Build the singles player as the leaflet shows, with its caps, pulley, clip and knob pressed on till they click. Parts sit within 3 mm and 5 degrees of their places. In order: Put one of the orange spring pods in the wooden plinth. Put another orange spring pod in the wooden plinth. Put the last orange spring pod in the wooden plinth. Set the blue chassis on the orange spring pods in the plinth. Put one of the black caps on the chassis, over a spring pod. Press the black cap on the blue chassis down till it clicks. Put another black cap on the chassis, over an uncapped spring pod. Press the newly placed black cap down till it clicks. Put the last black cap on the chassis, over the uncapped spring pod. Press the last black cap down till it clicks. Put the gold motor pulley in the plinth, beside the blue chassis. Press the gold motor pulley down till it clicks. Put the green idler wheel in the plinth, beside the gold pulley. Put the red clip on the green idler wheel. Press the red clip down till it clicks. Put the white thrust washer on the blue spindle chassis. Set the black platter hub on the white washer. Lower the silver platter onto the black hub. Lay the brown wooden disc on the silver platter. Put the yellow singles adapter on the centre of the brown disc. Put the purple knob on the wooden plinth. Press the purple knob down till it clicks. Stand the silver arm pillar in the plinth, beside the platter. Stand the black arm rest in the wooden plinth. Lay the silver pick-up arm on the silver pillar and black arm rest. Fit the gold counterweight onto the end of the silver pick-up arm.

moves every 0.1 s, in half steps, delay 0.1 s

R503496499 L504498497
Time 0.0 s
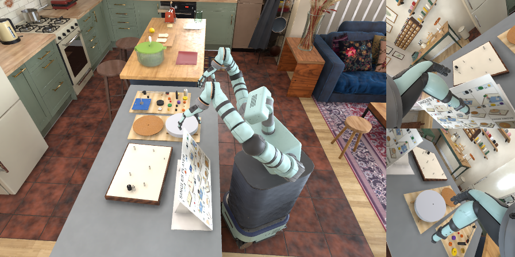C543 R525694560500600500406500465081t513490603i518589604m503590605e576704607 L499685458500600500594500535081t513510603i518411604m503410605e565672414

hold
R499500502500502500500 L503496499
R494504508497506501500e494512503
R487508516496508500500e489518503
R478514520494512499500e486524504
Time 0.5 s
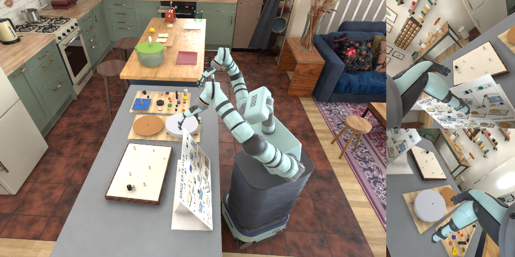C543 R524694560501600499406500466081t513490603i518589604m503590605e576705608 L499685458500600500594500535081t513510603i518411604m503410605e565672414

R472520523492514498500e484530505
R465526527492516498500e479536505
R459532526490518497500e473540504
R453536525490520497500e468542501
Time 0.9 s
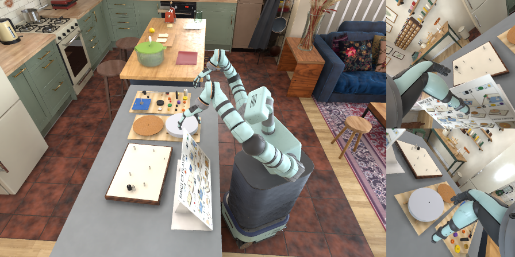C543 R517700566502600493403500477081t513490603i518589604m503590605e573712609 L499685458500600500594500535081t513510603i518411604m503410605e565672414

R447540522493520496500e462542498
R442544514493520496500e455542494 L504498497
R437544507496518495500e455538492
R436546500497518496500e450534487
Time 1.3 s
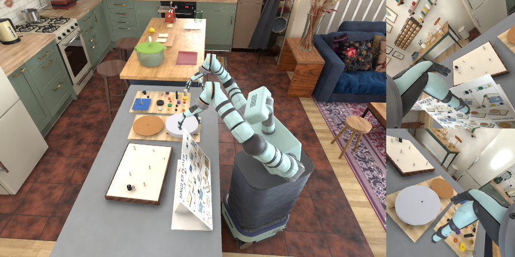C543 R504710571504599485400502491081t513490603i518589604m503590605e565721608 L499685458500600500594500535081t513510603i518411604m503410605e565672414

R434544492499518497500e441536482
R434538483502516496500e441526479
R437532478505514498500e441520475 Le496502503
R441526475507514499500e443516474 Le495502504
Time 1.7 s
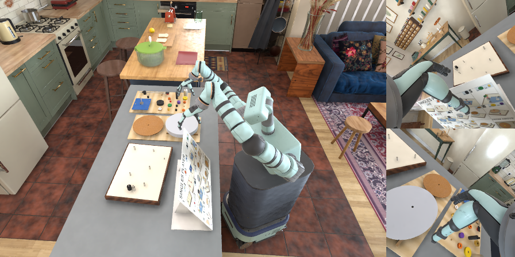C543 R491719570506598483400506503081t513490603i518589604m503590605e553727605 L499685458500600500594500535081t513510603i518411604m503410605e565672414

R444520472508512502500e447510472 Le496504503
R450514471510510503500e450504471
R456506472511510506500e454500471
R463500476511510506500e460500474
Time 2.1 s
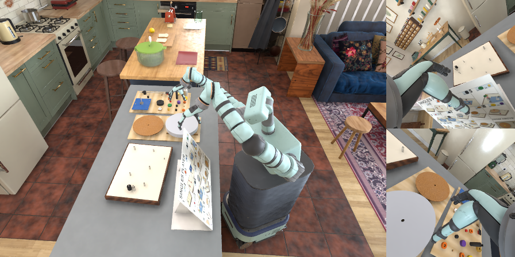C543 R476726564506599490401507514081t513490603i518589604m503590605e542728599 L499685458500600500594500535081t513510603i518411604m503410605e565672414

R471498478509508505500e467498478
R476498481508506506500e472498480
R481492485508506506500e479496484
R490494490504504505500e481498485
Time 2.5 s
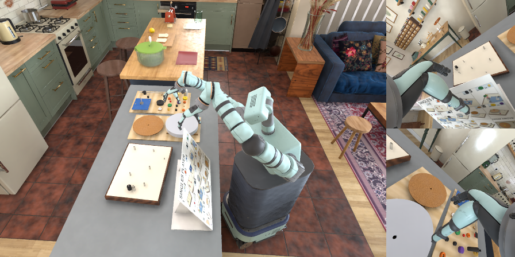C543 R468726559502600497402503521081t513490603i518589604m503590605e535727594 L499685458500600500594500535081t513510603i518411604m503410605e565672414

R497492494503502504500
hold
hold
hold
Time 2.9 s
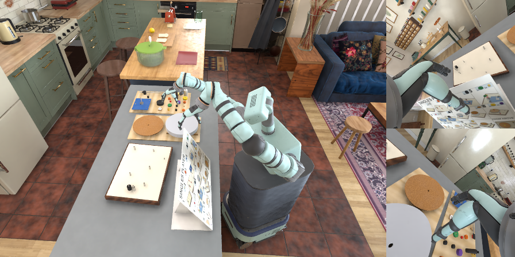C543 R466726558500600500403500523081t513490603i518589604m503590605e533726593 L499685458500600500594500535081t513510603i518411604m503410605e565672414

hold
hold
R505494498
R507492499
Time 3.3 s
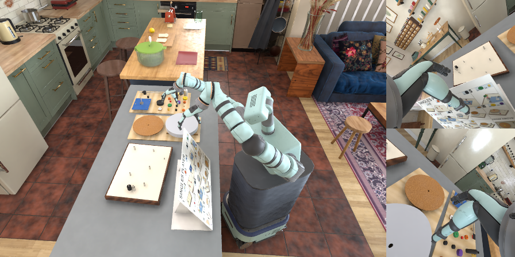C543 R466726558500600500403500523081t513490603i518589604m503590605e533726593 L499685458500600500594500535081t513510603i518411604m503410605e565672414

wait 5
Ri501500500m501500500
Ri502500500m502500500
hold
hold
hold
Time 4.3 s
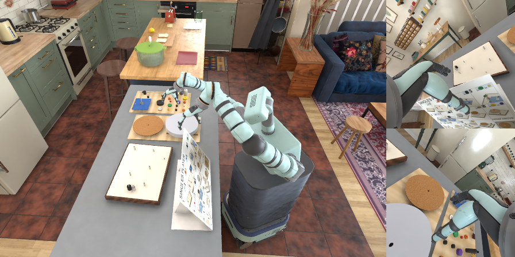C543 R466725558500600500403500523081t513490603i520589604m505590605e533725593 L499685458500600500594500535081t513510603i518411604m503410605e565672414

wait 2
L510496485
L516498470500498500500
L527498451500496500500
R504496497 L535496430500496500500
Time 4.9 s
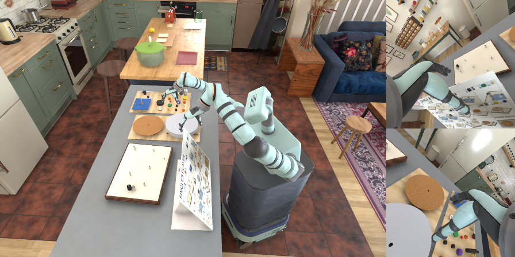C543 R466725558500600500403500523081t513490603i520589604m505590605e533725593 L501685454500600500593500536081t513510603i518411604m503410605e566672410

L541496415500496500500
L546498406500494500500
L548498403501494498500
L547496400501494498500
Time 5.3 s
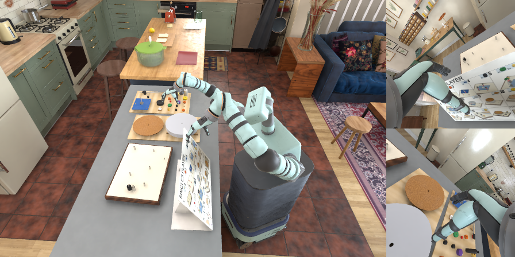C543 R466725558500600500403500523081t513490603i520589604m505590605e533725593 L510685435499600500592501540081t513510603i518411604m503410605e574671393

L547496400499494497500
L549496401499494497500
L549496401498494499500e547526439
L547498400498494499500
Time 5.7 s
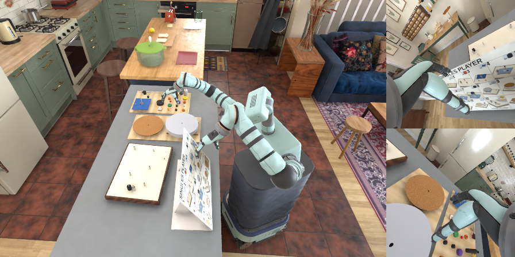C543 R466725558500600500403500523081t513490603i520589604m505590605e533725593 L520685413499600500590501544081t513510603i518411604m503410605e587674377

L547498400501494498500
L549496401501494498500
L548496403498494499500
L545498404498494499500
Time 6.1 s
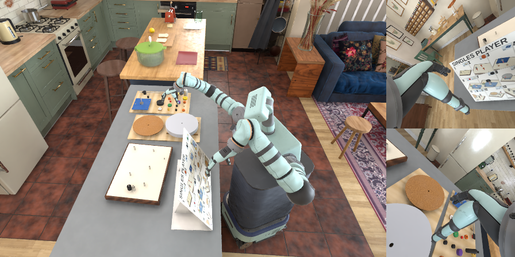C543 R466725558500600500403500523081t513490603i520589604m505590605e533725593 L530685391499600500588500548081t513510603i518411604m503410605e599680365

L545506404500494500500
L544518410500494500500
L535536430498494499500
L524550456498496499500
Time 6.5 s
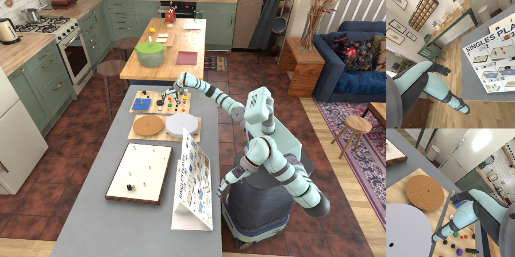C543 R466725558500600500403500523081t513490603i520589604m505590605e533725593 L539688371499600500586501551081t513510603i518411604m503410605e612688357

L512546477500496500500
L504530493
L502514501
hold
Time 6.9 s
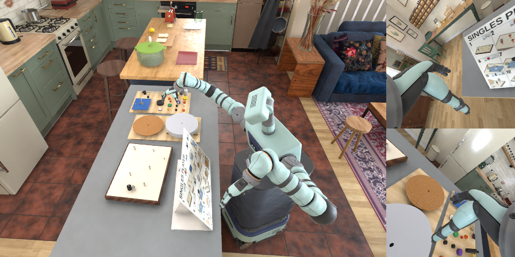C543 R466725558500600500403500523081t513490603i520589604m505590605e533725593 L541698366499600500585501553081t513510603i518411604m503410605e619693354

hold
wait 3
L504494500
hold
L504496500
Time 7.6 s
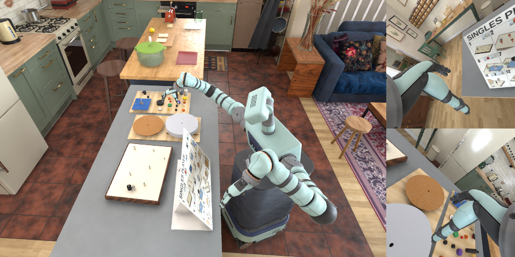C543 R466725558500600500403500523081t513490603i520589604m505590605e533725593 L541698367499600500585500553081t513510603i518411604m503410605e619694354

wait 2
R504496500 L503496499
R506484501e525454513 L506484501e495492502
R506466501499500502500e549398522 L508466502e498474504
R510450503e551382514 L510452503499500502500e502456505
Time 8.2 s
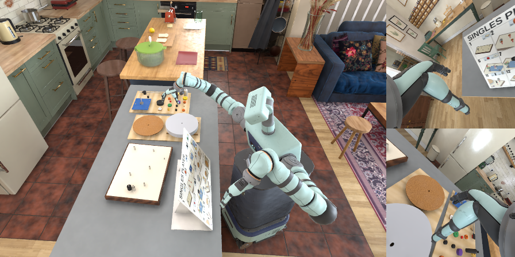C543 R466724558500600500403500523081t513490603i520589604m505590605e536721594 L541696367500600500585500553081t513510603i518411604m503410605e619693354

R511442506e531404505 L510444503e501450507
R504446505e508440498 L506448501e498452508
R498460499e497464496 L498462499e499458506
R496466498e495470497 L495466497e500460504
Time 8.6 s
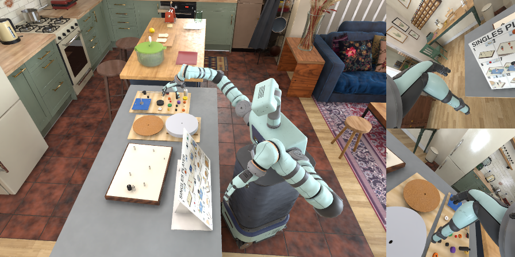C543 R468712558499600500403499523081t513490603i520589604m505590605e544699596 L543685367499600500585501553081t513510603i518411604m503410605e620683356

R498460499e497466496 L498460499e502456505
R502460501e499462497 L502460501e503456506
R504466500e497464496 L503466499e500460504
R501476498e499466497 L498476499500500500500e503462504
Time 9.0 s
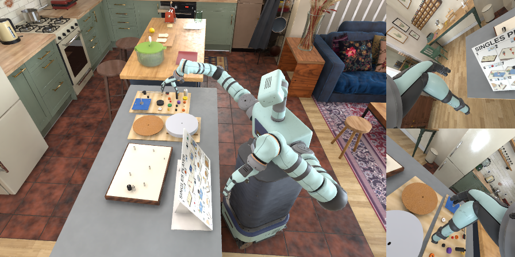C543 R467705558500600499403500523081t513490603i520589604m505590605e544691595 L542677367499600500585501553081t513510603i518411604m503410605e621673357

R496492498501500498500e497478496 L496492498501500498500
hold
L499500497
hold
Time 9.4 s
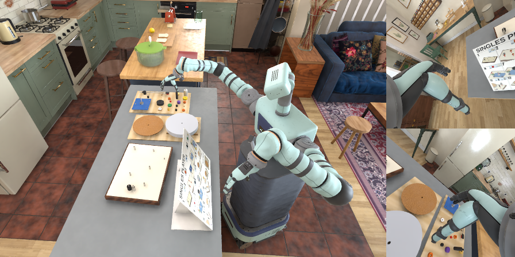C543 R466702558501600500403501523081t513490603i520589604m505590605e544686595 L541675367500600500585500553081t513510603i518411604m503410605e622668357

hold
hold
B493495493
B482485479
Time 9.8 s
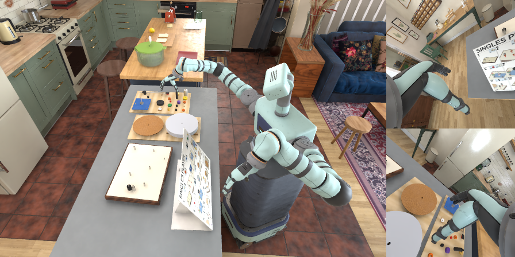C543 R466702558501600500403501523081t513490603i520589604m505590605e544686595 L541675367500600500585500553081t513510603i518411604m503410605e622668357

B471476467
B465472460
B465472461
L504496502 B471477468
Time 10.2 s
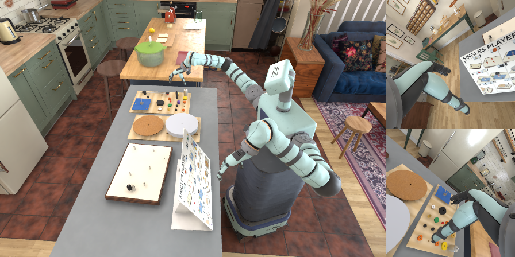C543 R481702584501600500405501531081t513490603i520589604m505590605e563685615 L538675387500600500589500545081t513510603i518411604m503410605e618668371

B483487481
hold
hold
hold
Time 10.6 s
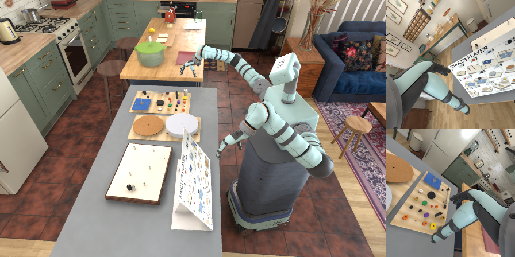C543 R494702604500600499407500537081t513490603i520589604m505590605e574686627 L539674403500600500592500540081t513510603i518411604m503410605e616668381

hold
hold
hold
hold
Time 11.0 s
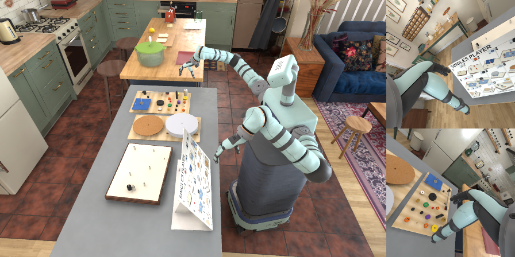C543 R492702602500600500407500537081t513490603i520589604m505590605e575686627 L537674402500600500592500540081t513510603i518411604m503410605e616668380

hold
hold
hold
R498500492500502500500t500505501i500492501m500494500
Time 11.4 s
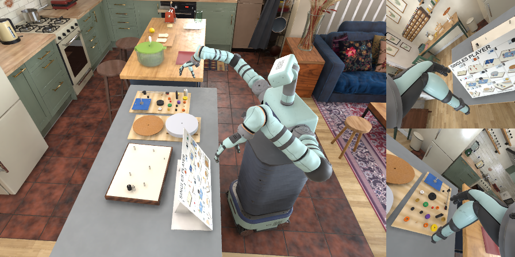C543 R492702602501600500407501537081t513490603i520589604m505590605e575686627 L537675402500600500592500540081t513510603i518411604m503410605e616668381

R490508481500504500500t500511501i500486501m500489500
R481530472499508502500t500512501i500487500m500488500
R477554467500510500500t500512500i500489500m500488500
R480576469500512500500t500511500i500488500m500488500
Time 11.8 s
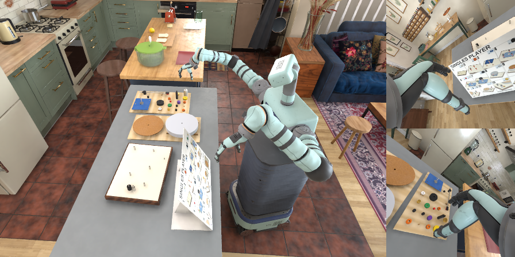C543 R489706598500600500409501540066t513499605i520576605m505580605e571689625 L538674402500600500592500540081t513510603i518411604m503410605e616668380

R487592477502514501500t500512500i500488500m500488500
R492598485501516503500t500512500i500495500m500489500
R497600489499516502500t500504500i500496500m500495500
R499600493500514500500t500503500m500496500
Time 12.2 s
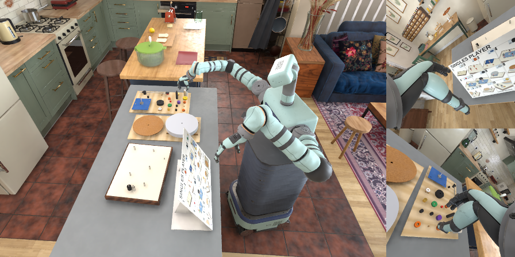C543 R485726593500600500413500550038t513513605i520563605m505565605e567696624 L537674402500600500592500540081t513510603i518411604m503410605e616668380

R498596495500514500500t500502500
R497584496499512502500t501514497i500493499m500493498
R501572498499510502500t500502500i500499500m500499500
R503558499500508500500i500501500m500501500
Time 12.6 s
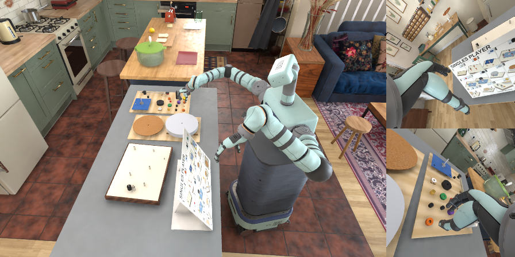C543 R485748592500600500419500559028t513519604i520560605m505560605e565705623 L537674402500600500592500540081t513510603i518411604m503410605e616668380

R503546499500506500500
R503530499502504501500
R503520499
R502510501
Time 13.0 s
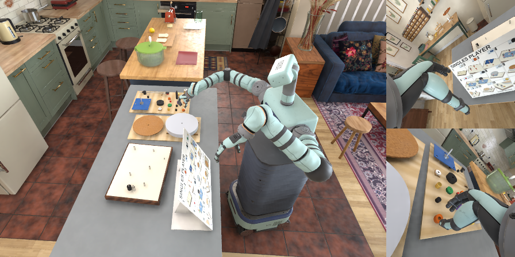C543 R485759592500600500422500563030t513518605i520561605m505561605e564711621 L537674402500600500592500540081t513510603i518411604m503410605e616668380

hold
hold
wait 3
R502496501
R501496503
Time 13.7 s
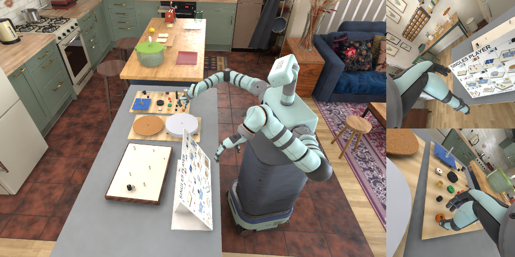C543 R485761592500600500422500563030t513518605i520561605m505561605e564712621 L537674402500600500592500540081t513510603i518411604m503410605e616668380

hold
hold
hold
R503510499
R503524499497502501500
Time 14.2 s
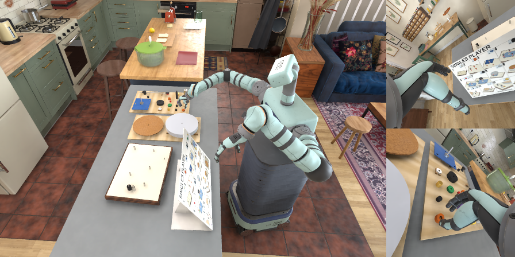C543 R484761592500600500422500563030t513518605i520561605m505561605e564711621 L537674402500600500592500540081t513510603i518411604m503410605e616668380

R503524499
R503520499500500500500t500504500i500498500m500498500
R503510499t500506500i500495500m500496500
R503502499m500496500
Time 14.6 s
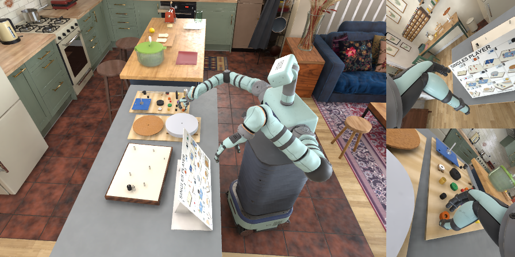C543 R485766592500600500423500563029t513519605i520560605m505560605e564714621 L537674402500600500592500540081t513510603i518411604m503410605e616668380

Rt500505500i500495500m500496500
Rt500505500i500495500m500496500
Rt500499500i500495500m500496500
Ri500495500m500495500
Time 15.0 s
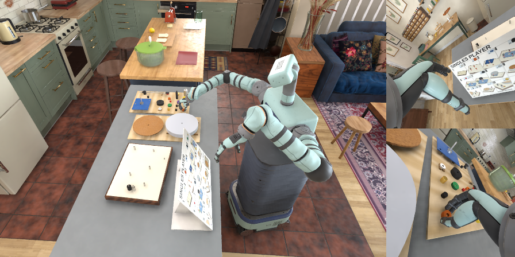C543 R485767592500600500423500563018t513524605i520554605m505555605e564715621 L537674402500600500592500540081t513510603i518411604m503410605e616668380

Rt500503499i500499500m500499500
Rt500510498i500499499m500500499
R503494499m500500499
R502490501m500498499
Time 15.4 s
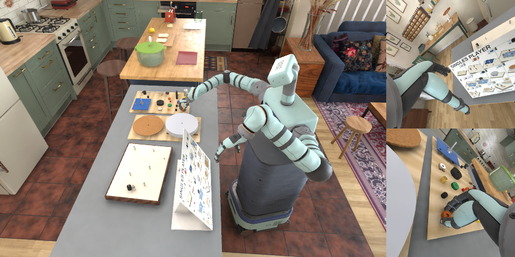C543 R485767592500600500423500563016t513524605i520552605m505554605e564715621 L537674402500600500592500540081t513510603i518411604m503410605e616668380

R502482501t501507498
R502472501
R502456501m500497499
R503444499
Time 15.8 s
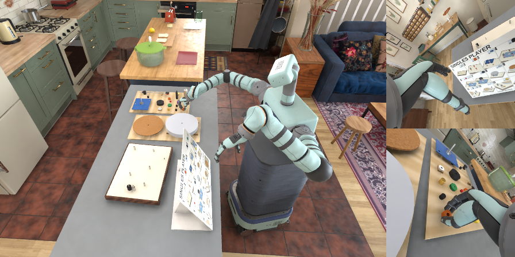C543 R485764592500600500423500563015t513526604i520552605m505555605e564713621 L537674402500600500592500540081t513510603i518411604m503410605e616668380

R501440494500502500500t500505499i499497500m500496499
R501442489
R500458487
R499476486
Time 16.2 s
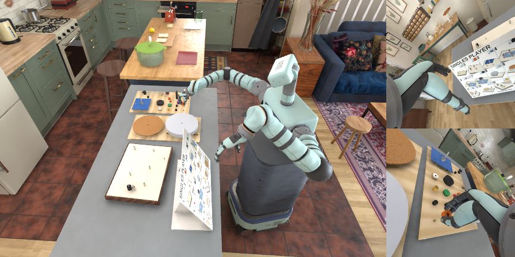C543 R484753591500600500423500564015t513526604i520552605m505555605e563708621 L537674402500600500592500540081t513510603i518411604m503410605e616668380

R501490489
hold
hold
R502496501
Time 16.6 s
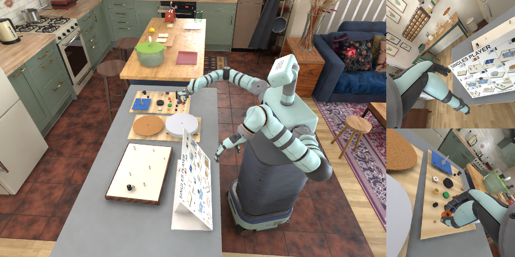C543 R484749588500600500423500564015t513525605i520552606m505555605e562707620 L537674402500600500592500540081t513510603i518411604m503410605e616668380

B500500501
B502499509
B506497523
B511494539
B515493552
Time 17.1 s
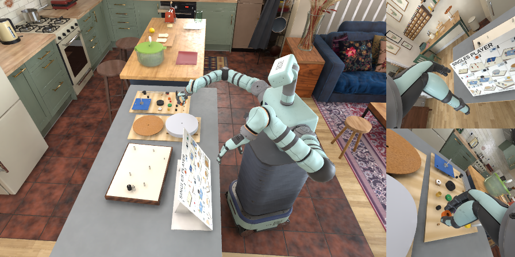C543 R481749584500600499421500561015t513525605i520552606m505555605e557707618 L540674399500600500590500543081t513510603i518411604m503410605e619668380

B517492561
B518492566
B519492566
B518492561
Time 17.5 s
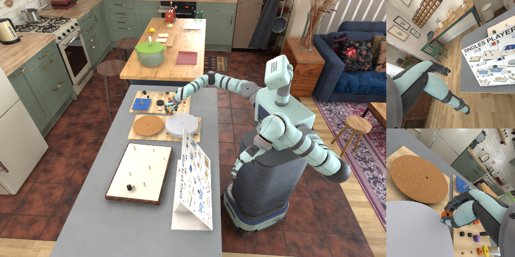C543 R461749555500600500411501546015t513525605i520552606m505555605e531707602 L553675384500600500581500558081t513510603i518411604m503410605e634668380

B514493553
B511495541
B507497525
B503498511
